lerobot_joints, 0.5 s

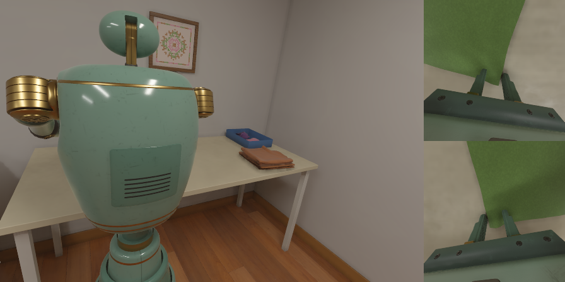R joints 76 9 -98 45 102 -76 -29, 594 -119 14, 9 0 -100, 100 0 9, 34. L joints 66 9 -69 45 81 -89 -30, 598 133 15, 9 0 -100, -100 1 -9, 35. Torso joints 361. Base. Camera -659 135 564, 80 -51 -31, -50 -86 11
{"right_j1.pos": 76.0, "right_j2.pos": 9.1, "right_j3.pos": -98.0, "right_j4.pos": 44.8, "right_j5.pos": 101.5, "right_j6.pos": -76.1, "right_j7.pos": -29.2, "right_grip.pos": 31, "left_j1.pos": 65.6, "left_j2.pos": 9.2, "left_j3.pos": -69.4, "left_j4.pos": 44.6, "left_j5.pos": 81.4, "left_j6.pos": -88.8, "left_j7.pos": -30.5, "left_grip.pos": 31, "t1.pos": 360.7, "forward.pos": 0.0, "left.pos": 0.0, "turn_left.pos": 0.0}

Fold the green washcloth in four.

{"right_j1.pos": 75.7, "right_j2.pos": 8.5, "right_j3.pos": -98.0, "right_j4.pos": 43.7, "right_j5.pos": 100.0, "right_j6.pos": -74.2, "right_j7.pos": -29.5, "right_grip.pos": 25, "left_j1.pos": 65.6, "left_j2.pos": 9.0, "left_j3.pos": -69.5, "left_j4.pos": 44.0, "left_j5.pos": 79.6, "left_j6.pos": -86.3, "left_j7.pos": -31.6, "left_grip.pos": 24, "t1.pos": 360.3, "forward.pos": 0.1, "left.pos": 0.0, "turn_left.pos": 0.0}
